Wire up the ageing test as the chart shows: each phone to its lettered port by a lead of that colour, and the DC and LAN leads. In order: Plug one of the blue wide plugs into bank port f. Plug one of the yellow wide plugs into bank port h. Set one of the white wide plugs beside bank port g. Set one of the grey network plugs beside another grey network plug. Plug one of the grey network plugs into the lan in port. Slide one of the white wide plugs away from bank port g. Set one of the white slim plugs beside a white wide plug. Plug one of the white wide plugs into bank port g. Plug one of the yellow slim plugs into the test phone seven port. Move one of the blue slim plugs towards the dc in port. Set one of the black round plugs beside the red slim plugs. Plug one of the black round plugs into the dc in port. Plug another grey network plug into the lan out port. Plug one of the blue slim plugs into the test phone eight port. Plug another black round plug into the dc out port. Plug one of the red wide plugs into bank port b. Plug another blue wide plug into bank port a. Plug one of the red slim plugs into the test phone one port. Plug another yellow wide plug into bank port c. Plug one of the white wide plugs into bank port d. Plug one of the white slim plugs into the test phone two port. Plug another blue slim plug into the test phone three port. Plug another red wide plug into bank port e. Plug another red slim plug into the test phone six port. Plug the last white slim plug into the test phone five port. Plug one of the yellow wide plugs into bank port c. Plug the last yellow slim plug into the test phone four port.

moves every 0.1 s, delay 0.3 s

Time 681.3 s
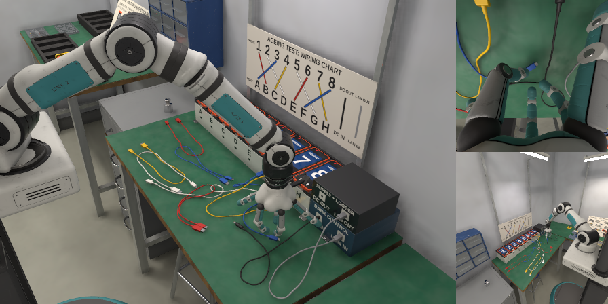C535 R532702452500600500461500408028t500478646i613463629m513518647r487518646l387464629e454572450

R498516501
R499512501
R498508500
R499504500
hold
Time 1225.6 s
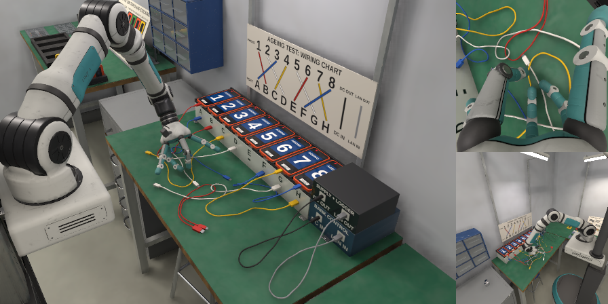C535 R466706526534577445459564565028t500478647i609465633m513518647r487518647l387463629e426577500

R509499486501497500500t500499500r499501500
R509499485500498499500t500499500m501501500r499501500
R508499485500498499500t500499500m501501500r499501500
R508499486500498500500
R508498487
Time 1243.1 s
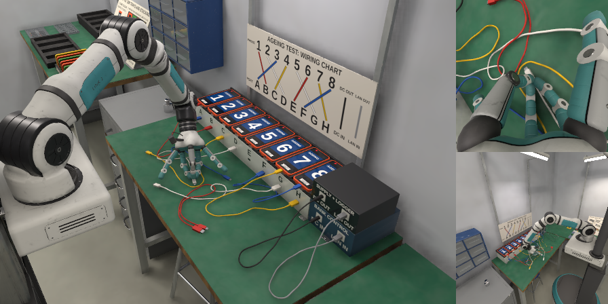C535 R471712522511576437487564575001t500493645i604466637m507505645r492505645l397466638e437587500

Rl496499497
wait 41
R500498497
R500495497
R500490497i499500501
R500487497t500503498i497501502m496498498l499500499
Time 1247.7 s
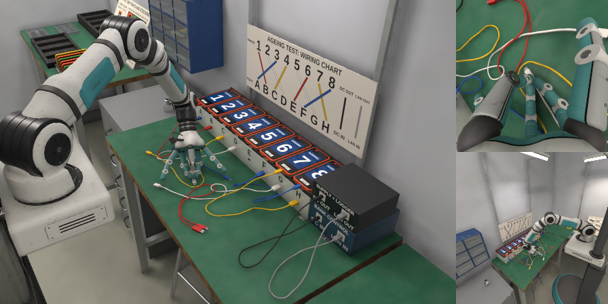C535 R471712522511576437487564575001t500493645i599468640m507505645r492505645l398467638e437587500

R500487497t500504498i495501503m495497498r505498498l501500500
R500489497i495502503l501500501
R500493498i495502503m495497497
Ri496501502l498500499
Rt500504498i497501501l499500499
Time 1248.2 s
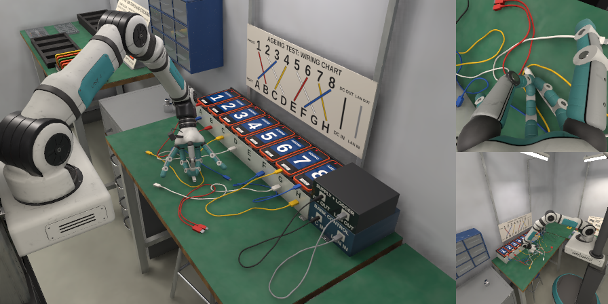C535 R471708521511576437487564575000t500494644i596469642m507505645r493506645l400467640e437583499

Ri498501501
Ri498501501
Rr505497498l503501502
Rl504501502
R500495499501498500500l504501502
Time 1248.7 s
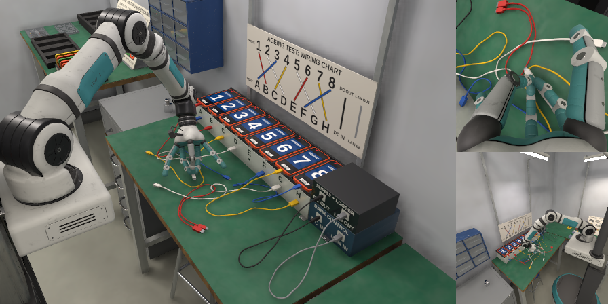C535 R472706521511576436487565575000t500494645i590471645m507505646r493506645l401468640e437582498

R499491500501496500500
R499484501500492500500l503501502
R499479503500489500500l504501502
R499476506500485500500
R498476509500481500500l501501501
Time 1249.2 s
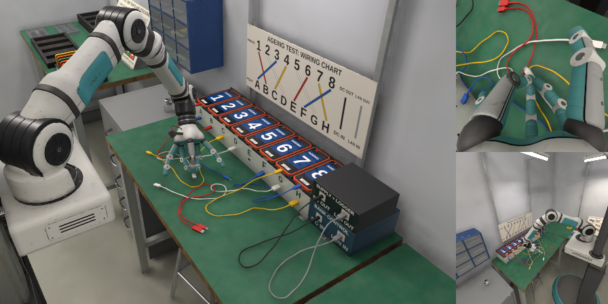C535 R472704521513577437485564575000t500494645i589471645m507505646r493506646l405469642e436580498

R497476515500475500500l501501500
R497476520500470500500
R496477523500468499500l501500500
R496479524500468499500l501500500
R496483527500468499500
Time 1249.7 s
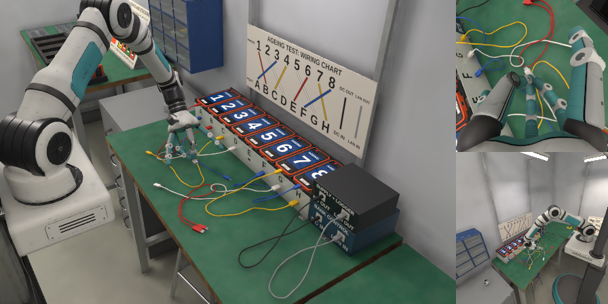C535 R471693526532577445461564566000t500494645i589471645m507505646r493506646l408470644e428569495

R496487529500469499500
R496490530500470499500
R495492531500470499500
R495493532500471499500
R496495532500473499500
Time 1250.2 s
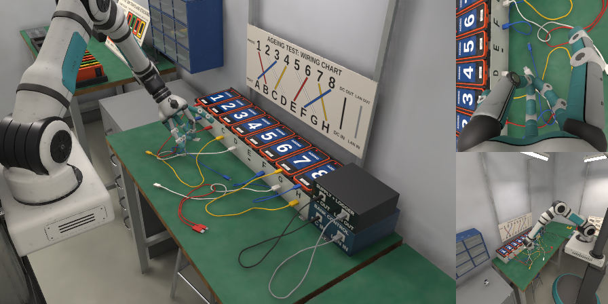C535 R470683541559576472431565533000t500494645i589471645m507505646r493506646l411471645e418560491

R497498532501474499500
R497501532501476499500
R498502531501478499500
R500503529501480499500
R504505525501484499500
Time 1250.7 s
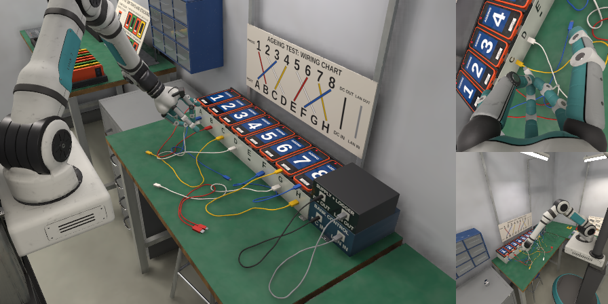C535 R469681560566575505425566494000t500494645i589471645m507505646r493506646l411471645e415557490

R507506522501488500500
R509505519501491500500
R509505516501493499500
R507503512501495499500
R505502507501497500500
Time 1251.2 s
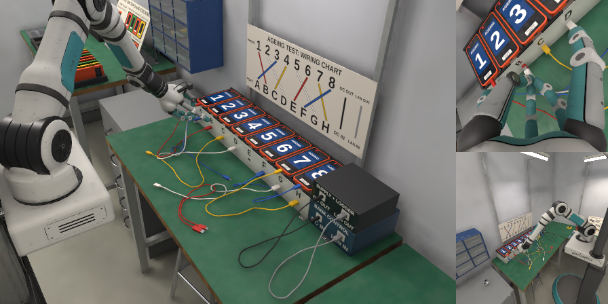C535 R469683577562574527433567470000t500494645i589471645m507505646r493506646l411471645e417561492

hold
hold
hold
hold
R502499500
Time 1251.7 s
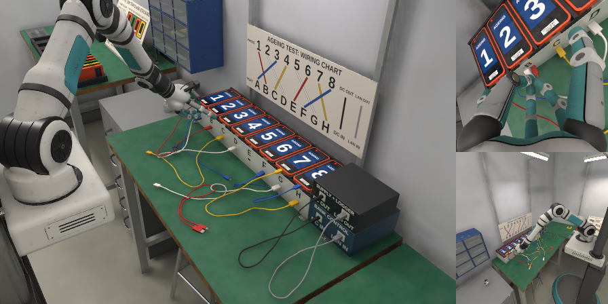C535 R473685583560573533436568465000t500494645i589471645m507505646r493506646l411471645e420564494

R504500501501500501500
R507500503502500502500
R508500504503500502500
R507500504503500502500
R505500502
hold
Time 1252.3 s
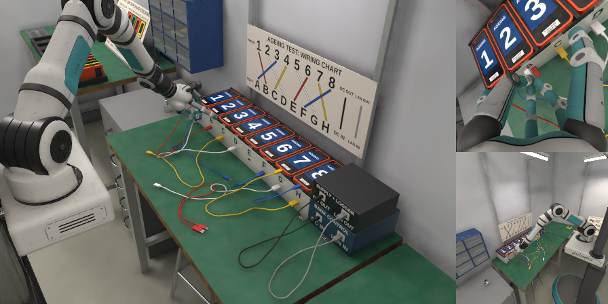C535 R474686584559574534435568466000t500494645i589471645m507505646r493506646l411471645e421565495

hold
R500498499
hold
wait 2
R500500500
R500501500
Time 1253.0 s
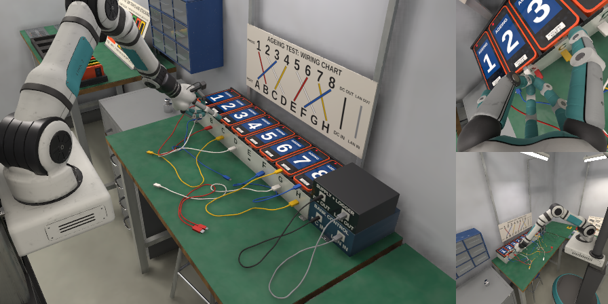C535 R477686586557574535433567467000t500494645i589471645m507505646r493506646l411471645e422566495

R500502500
R501502501
R501502501
hold
R499501499
hold
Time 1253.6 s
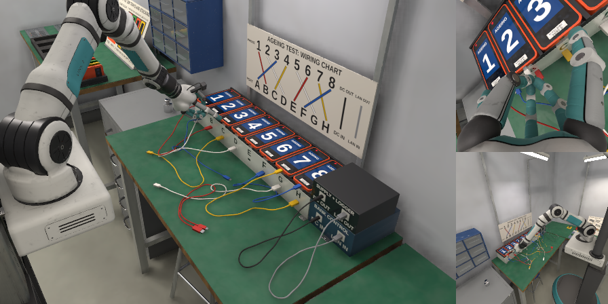C535 R477687587557574535434567467000t500494645i589471645m507505646r493506646l411471645e423567496

R500501500
hold
R501500500
hold
Rr505497497
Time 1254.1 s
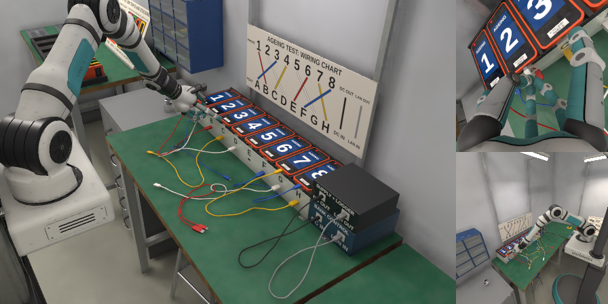C535 R477689587557574535433567467000t500494645i589471645m507505646r493506646l411471645e423568496

hold
hold
R499499498
R498499498
R498500498m494497497
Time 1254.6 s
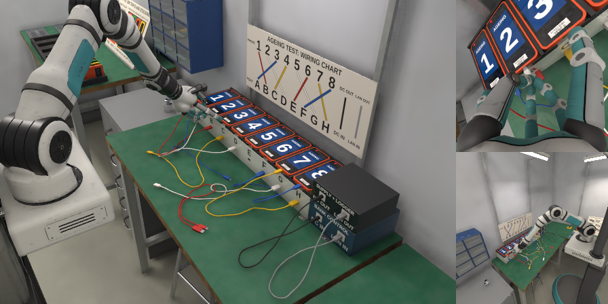C535 R478689587557574535433567467000t500494645i589471645m507505646r493506646l411471645e423569496

R499501498
hold
hold
hold
hold
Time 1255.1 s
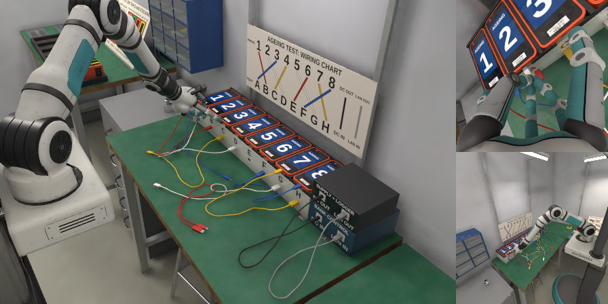C535 R477690587557574535434567467000t500494645i589471645m507505646r493506646l411471645e423569497

R500499499
hold
R500499499
R501499499
hold
R501500499
hold
R501499500
hold
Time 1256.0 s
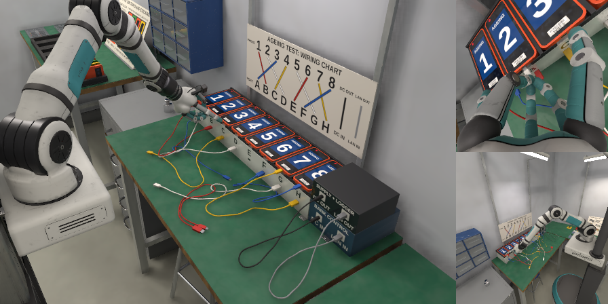C535 R477690587557574535433567467000t500494645i589471645m507505646r493506646l411471645e423569497

hold
hold
R500498499t500499500i501499499m497500499r502500499l499500500
R500497499501499499500i506498497l494498497
R499496498502499498500i509497495l492497496
R499496498502500497500t500502499i509497495m496498498r503498498l491497495
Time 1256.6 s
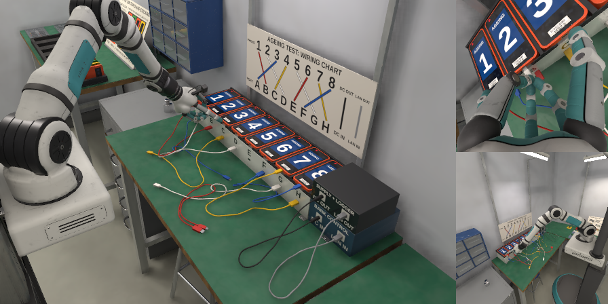C535 R478690588557574535433567467000t500494645i589471645m507505646r493506646l411471645e423570497

R499496499502500497500t500505498i503499498m494495497r505496497l497499498
R500496499502500497500i497501501l503501502
R500496498502500496500t500504498i494502503l506502503
R500496499502500496500i495502503l506502503
R500496499503500496500t500504498i496501502m494495496l505502502
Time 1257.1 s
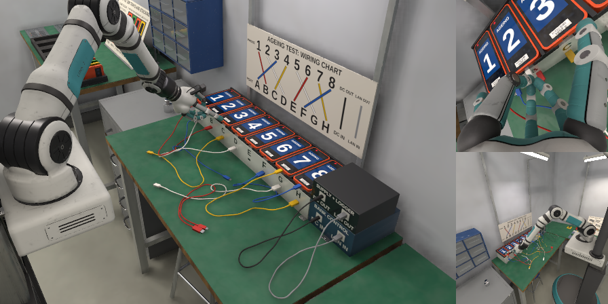C535 R477689588560571538436571469000t500494644i597468641m507506646r493507646l402468641e423569497

R501496499503500496500i497501502l503501502
R501497499502500496500l502501501
R501498499502500497500i498501501
R501499500
hold
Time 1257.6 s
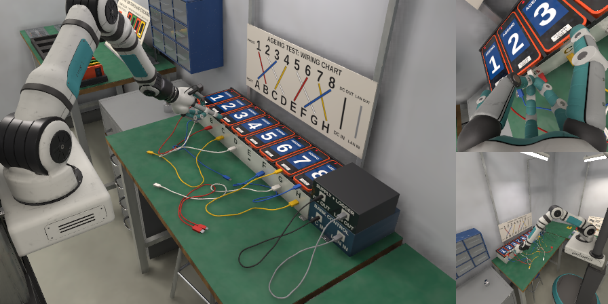C535 R478687587564565541442576471000t500495645i591471644m507506647r492507646l409471644e421569497

hold
R501499499501500497500
R501500498503500495500
R501501498504499493500
R500501498505499491500
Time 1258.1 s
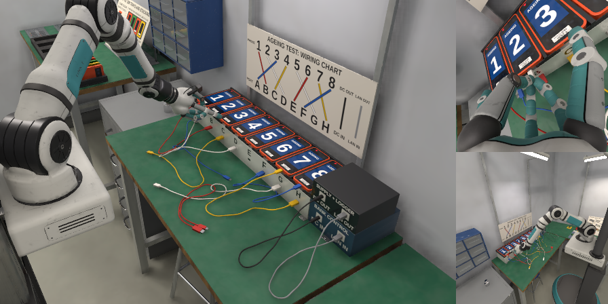C535 R478687587566563542443578473000t500495645i589471645m507506647r492507646l411471645e421569497

R501500499505500492500
R501500500503500495500
R502499500t500502499i503499499m495496497r505497498l497499499
R503499500501500499500i506498497l495498498
R503499501i506498497l494498497
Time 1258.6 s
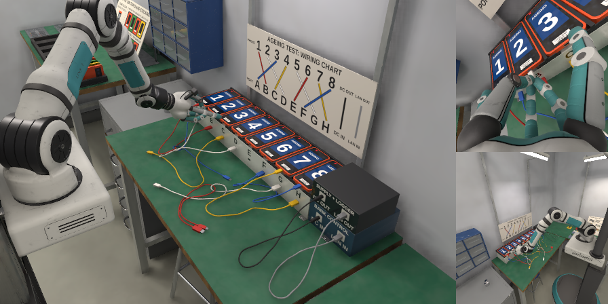C535 R477688587573551546454586478000t500495645i589471645m507506647r493506646l411471645e420572499

Rt500499500i506498497m496498498r503499499l495498497
Rt500500499i505498497l495498497
Rt500501500i505498497l495498497
Rt500502499i504498497m495496497r503498498l496499497
Rt500503498i502499499m495495496r504497497l498500499
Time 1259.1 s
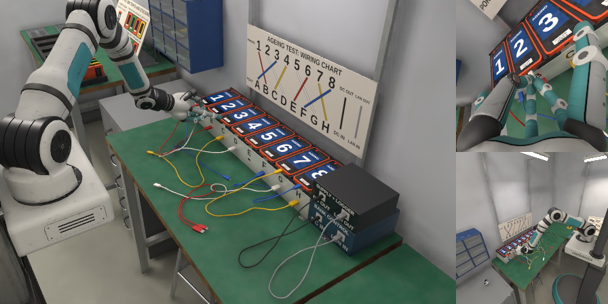C535 R477688587573550546455586478001t500494645i596469642m507507647r493506646l404469642e419573500

Rt500501500i499500500m496497498r503499499l501500500
R503498501i500501500l500500501
Ri501500500l499500500
R503498501501500500500t500500499i502499499m496496497l499500499
R504498501502500500500t500502498m495494496r504497497l495498496
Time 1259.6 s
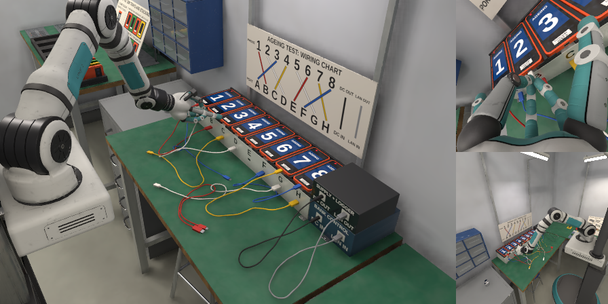C535 R478688587573550546455586478001t500494645i599468640m507508647r493506646l400468639e420573500

R504498501502500501500l495498496
R505497502502500501500i499501500
R505497502502500500500t500500501i499501501m496496497r502499499
R505497503
Ri501500500l497499497
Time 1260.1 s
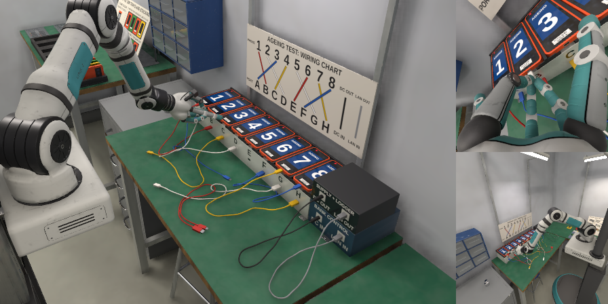C535 R478688587572551547453586479001t500495645i601467639m507508648r494507646l397467638e420573500

R505498503t500502499i501499499m495494496r503498498l496499497
Rt500503498m494492496r504497498l497499497
Rt500502498m494492495l497499498
R504497503t500499500i499501501m496494497r502499499
Rt500499500i499501500l502500501
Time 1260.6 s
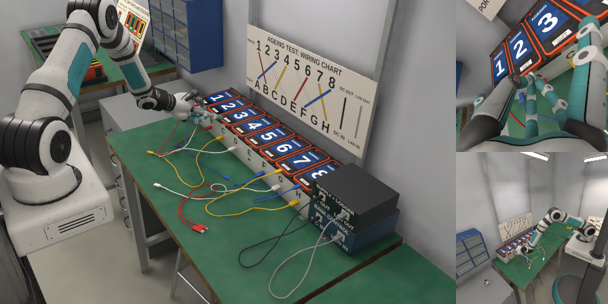C535 R478688587572550547453586480002t500495645i601467639m507510648r494507646l397467638e420573500

Rl501500500
Rt500502499i501499499m495492496r503498498
Rt500503499i501500500m494491495r503497498l503501502
R504497503i499500501l504502503
Rt500499500m495493496r502499499
Rt500499500i499500500l501501501
R504496504i501500499
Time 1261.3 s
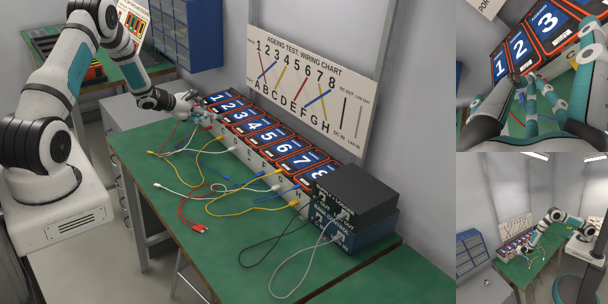C535 R478688587572551547453586480002t500495645i601467638m508511649r494507646l397466637e420573500

R503496504t500502499i502499499m495492495r502498498l499499499
Rt500503499i501500500m494491495r503497498l500499500
R503496503i499500501l501500501
Rt500500499m494493496r501499499
R504496504t500500499l501500500
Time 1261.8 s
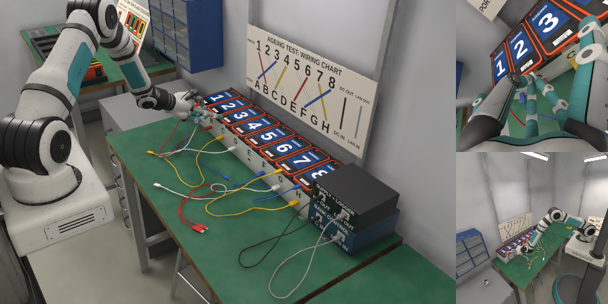C535 R478687587572551547453586480003t500494645i601467638m509512649r495507646l399467639e420573500

Ri501500499l499500499
Rt500501500
Rt500503499m493490494r503497498
Ri499500500l501500500
Rt500501500i498501501m494492495r501499499l502501501
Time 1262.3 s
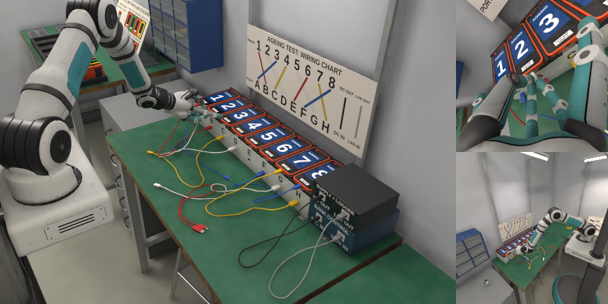C535 R478687587572551547453586480004t500494645i600467639m509513649r495507646l400467639e420573500

Rt500499500i499500501l501500500
Ri501500500l499500500
R503497503l498499499
Rt500503498m493490494r502497498
Ri499500500l501500501
R504497503t500503499i498500501m493490495l502501501
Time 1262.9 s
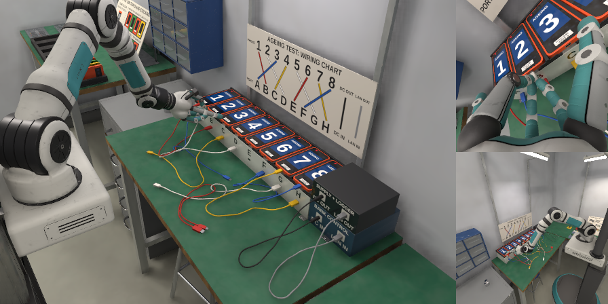C535 R478687588572551547453586480004t500494645i600468639m509513649r495507646l400468639e420573499

R504496503t500500501m495492497r501499500
Ri501500500m496493497l500500499
Ri502500499l498499499
R503498501t500502498m496493496r503498498l497499499
R503497501t500503498i500500499m495492496l499500500
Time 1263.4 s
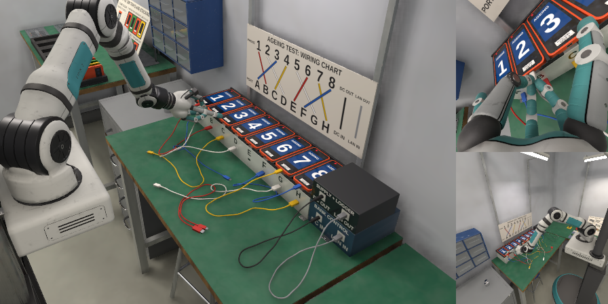C535 R478686588572550547453586480002t500494645i599468640m506510648r494506646l401468640e420573499

Ri499500501r503498498l502501501
Rt500501500m497494497r502500499l501500500
Ri500499500
Ri500500499r502499499
Ri501500499
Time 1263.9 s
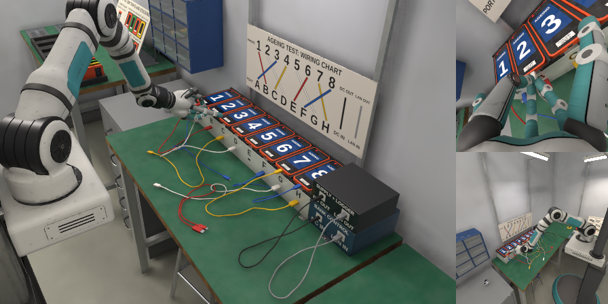C535 R478686588572550547453586480001t500494645i600468639m506510648r494506646l400467639e420572499

Rm496495497l499500500
hold
R503499501
R504500501
R504500500500500499500l500500499
R504500500l499500499
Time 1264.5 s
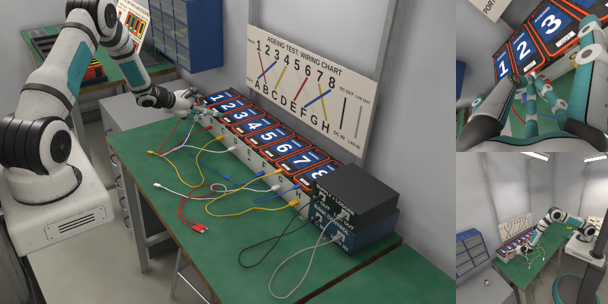C535 R478686588572550547453586480001t500494645i601467638m507509648r494506646l398467638e420572499

R504501501l500500499
hold
R504500501
hold
hold
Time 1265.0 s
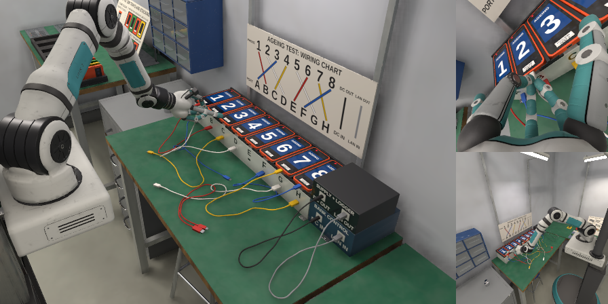C535 R478687588573550547454586480001t500494645i601467638m506509648r494506646l398467638e420573500

R504499502
R505499502
R505499502
hold
hold
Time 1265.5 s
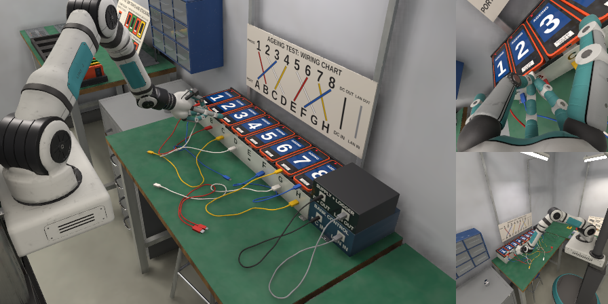C535 R479687588573550547454586480001t500494645i601467638m506509648r494506646l399467638e420573500

hold
R502499501501499495500
R500499501502499490500
R498499500502499488500
R497498499502499489500
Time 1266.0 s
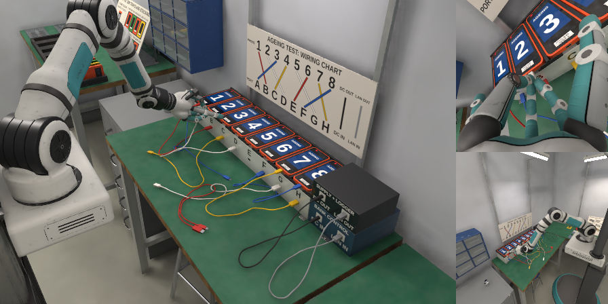C535 R479687588573550547454586480001t500494645i601467638m506509648r494506646l399467638e420573500

R498498498t500499500i503499498m497496498r502500500l497499499
R499498498499500499500t500497500i508497494m498499498r501501500l494498496
R499498497498500501500t500493501i511496491m502504499r499505500l492497494
R499497497498500502500t500497501m500501499r500502500l492497493
R499498497499500503500t500495501m501503500r499504501
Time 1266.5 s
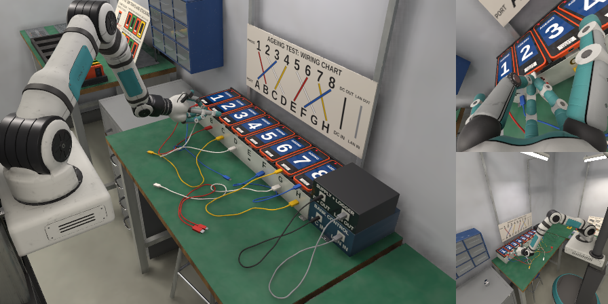C535 R478687588579537549468593481001t500494646i602467638m506507647r493506646l398467637e418577502

R498496498498500504500
R497493497495500507500t500494500m502504500r497505500
R495489494493501511500t500499500m500501500r499501500
R495484487491501515500t500497500m502503500r498503500
R497482479491501516500t500494500m504505500r496505500
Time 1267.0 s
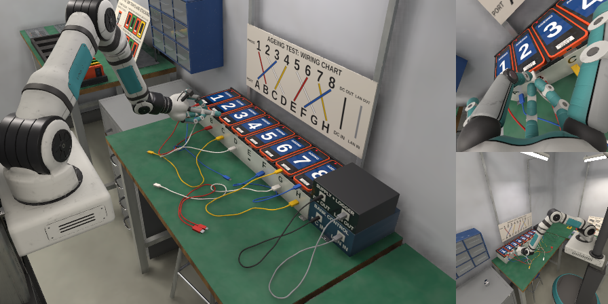C535 R477686587577542548464591478010t500487647i612463629m508510647r492510647l388463630e418575501

R502482468492501514500m504505500
R507485459494502510500m503504500r497504500
R512490455496502507500
R516497455497502505500
R519506456
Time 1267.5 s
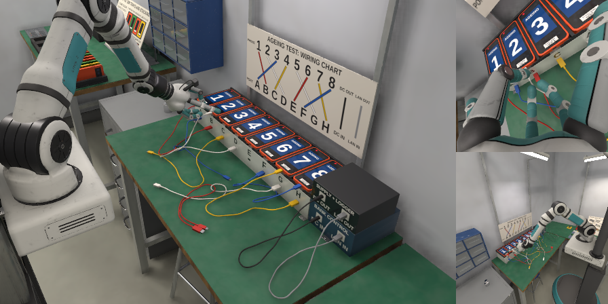C535 R475680578564566539444575466023t500480647i612463629m511515646r488516646l388463629e420559491

R520513458499501502500
R519519461
R518522463499501501500
R517526464498501502500
R517529466498502502500
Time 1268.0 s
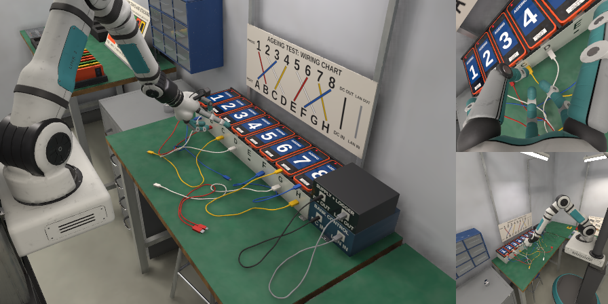C535 R484681555559573534437569464027t500478647i612463629m513517647r487518646l388463629e426550480

R516531468499502502500
R514529472
R510522479500501501500
R505515486
R502507493
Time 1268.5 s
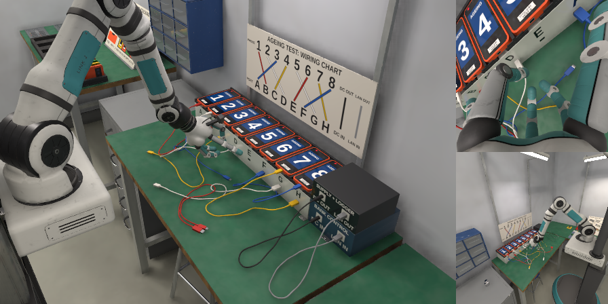C535 R493696537558576531433565464027t500478647i612463629m513517647r487518647l388463629e436555480

hold
hold
hold
R500501499t500502499m499499499r501499499
R501504500500501500500t500505498i497501503m497497498r503497498l503501503
R501507500500502500500t500503500i501500500m498498500r502498500l499500500
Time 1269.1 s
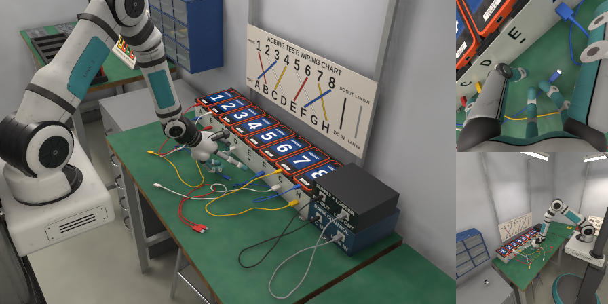C535 R496703531557576530432565465027t500478647i612463629m513517647r487518647l388463629e441560481

R501509501500502500500t500500501i500501500m500499500r501500500
R501509501500502500500t500503499i499501501m499498499r501498499l502501502
R500509500t500501501i501500499m500499501r500499501l500500499
R497508498500502500500t500499500m501501501r499501501
R493506496500502500500t500502499i502499498m499499499r501499499l498500498
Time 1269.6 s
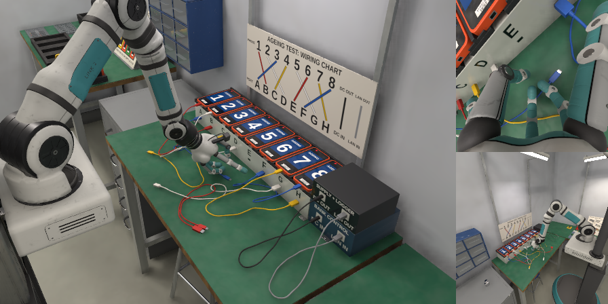C535 R497706531558576529432565466022t500481646i612464630m511516646r489516646l388463629e442563484

R487503494500504500500t500501500i503499497m499500500r500499500l496499497
R481500492500506500500t500500501m500501500r500500501
R478499491500509500500t500502499i501499498m499499500r501499500l498499498
R480499491500511500500t500499500i504499496m500501501r500501501l498499498
R487496494500512500500i504499496m500502502
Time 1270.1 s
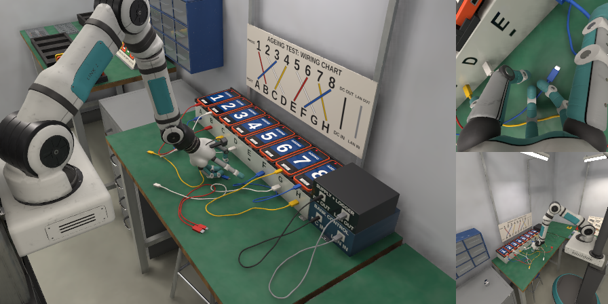C535 R494710530559576526430564469018t500484645i610465632m511513645r489513645l391465633e441565486

R493492496500514500500t500496501i504499496m501504502r499503501
R499490496500516500500i504498496
R503490496500517500500m501502500
R505491495500517500500t500497500m502502500r499502500
R505493493500518500500t500499500i501500499m501501500
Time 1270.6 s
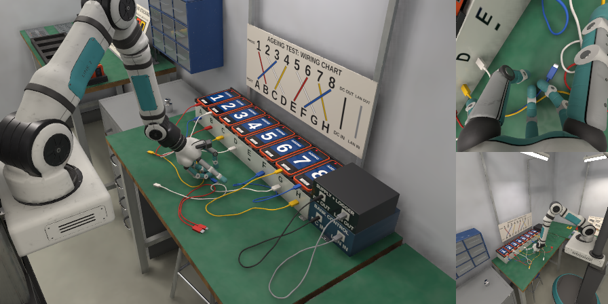C535 R486709527563576515426565482019t500483646i610465632m511514647r489514646l387463629e433564489

R506493493500518500500t500497500m502502500r498503500
R505494493500517500500t500499500r499502500
R504495494500514500500t500497500i502499498m502502500r498502500
R503496495499511500500
R501497497500506500500i502499498r499501500
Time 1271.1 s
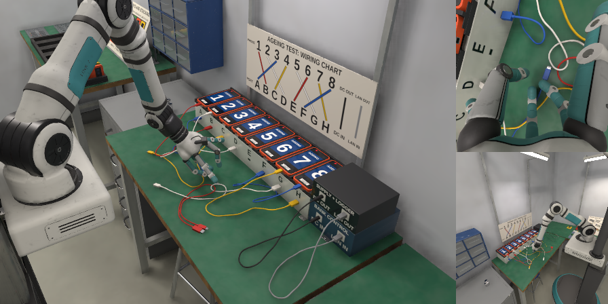C535 R489705524564576493424564509027t500479646i612464630m512517647r488517647l387463629e432564490

R500499498500502500500
hold
hold
hold
R499499499500505500500
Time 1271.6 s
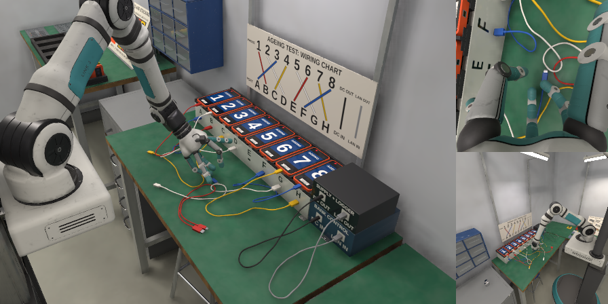C535 R490703522562577482427564522032t500476646i613463629m514519647r486519647l387463629e432565490

R499500498500510500500
R499501498500514500500
R498501499500517500500
R497501499500519500500
R498502498500519500500
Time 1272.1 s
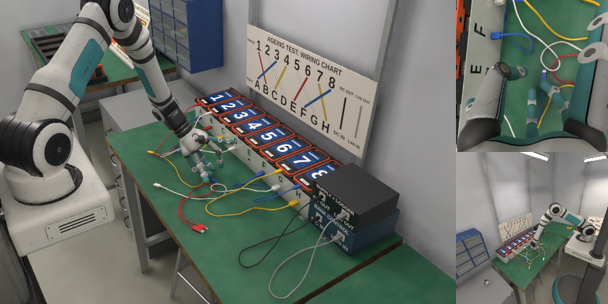C535 R490704522560577476429564529032t500476646i613463629m514519647r486519647l387463629e433566491

R498503498500518500500
R498504498500518500500m499499500
R499505497500518500500t500501500
R500507497500517500500r501499500
R501508497500512500500
